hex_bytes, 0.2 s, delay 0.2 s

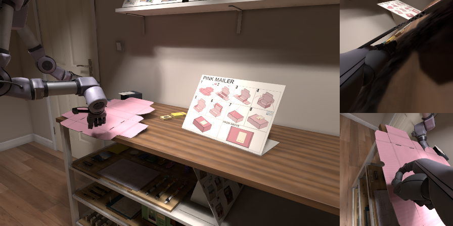R -338 394 974, -3 100 9, -33 -9 94, 0, tips 33 78 95, 26 108 122, 5 41 64, -11 37 59, -27 36 54. L -343 456 1410, 41 91 -11, -88 42 22, 29, tips 55 -104 75, 30 -143 97, 5 -153 102, -20 -145 97, -44 -122 85. Base. Camera 1217, 1 29 96, 100 -2 0

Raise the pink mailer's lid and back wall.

74D88B89E7D37DA919FFF800800800800800800800800800800800800800800800800800800800800800B19800800800800800800800800800800800800800800800800800800
